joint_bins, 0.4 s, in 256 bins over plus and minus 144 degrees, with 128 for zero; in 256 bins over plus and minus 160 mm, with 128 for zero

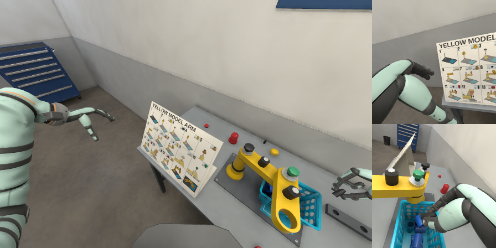R joints -19 50 51 117 146 -121 32, 243 -434 250, -17 43 -88, 92 39 2, 2, tips 13 29 104, 13 50 106, 6 37 54. L joints 23 49 20 122 114 -121 75, 419 308 310, -3 -42 -91, -100 9 0, 81, tips 13 10 103, 18 -89 104, 3 -90 105. Torso joints 300. Base. Head 2 40. Camera 112 2 633, 72 2 -70, 3 -100 0

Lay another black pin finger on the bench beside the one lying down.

119 118 135 123 132 126 126 0 128 128 128 128 128 128 128 128 128 128 128 128 128 128 128 128 255 128 128 128 128 128 128 128 128 128 128 128 128 128 128 128
